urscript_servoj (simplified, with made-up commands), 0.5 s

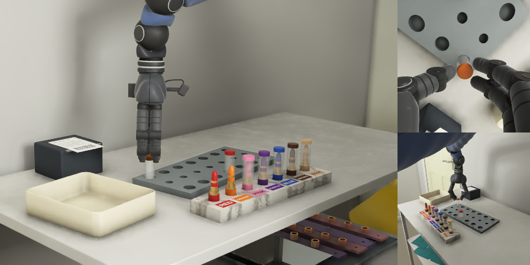R joints 110 8 -120 80 -63 27 43, 862 59 76, -3 6 -100, -50 86 7, 23, tips 0 -23 176, 15 22 178, -15 22 178. Torso joints 570. Camera 67 1276 472, 47 -85 -24, -87 -49 2
servoj([1.9216, 0.1456, -2.1026, 1.3983, -1.0994, 0.4629, 0.7438])
rq_move(217)
set_thumb([0.000, -0.023, 0.176])
set_index([0.015, 0.022, 0.178])
set_middle([-0.015, 0.022, 0.178])
set_torso([0.570])

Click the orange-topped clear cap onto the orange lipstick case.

servoj([1.9109, 0.1461, -2.1033, 1.3991, -1.0935, 0.4518, 0.7457])
rq_move(225)
set_thumb([0.000, -0.019, 0.176])
set_index([0.015, 0.018, 0.178])
set_middle([-0.015, 0.019, 0.178])
